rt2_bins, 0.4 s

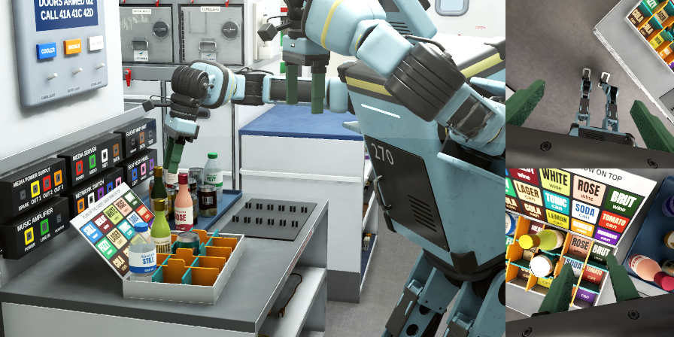R 568 -261 227, 26 1 -96, 3 -100 0, 42. L 401 163 435, 0 0 -100, 0 -100 0, 110. Base. Camera 916 1370 639, -31 -92 -25, -95 32 0

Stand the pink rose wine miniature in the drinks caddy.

0 95 63 131 128 128 87 158 128 128 128 128 128 128 0 128 128 128
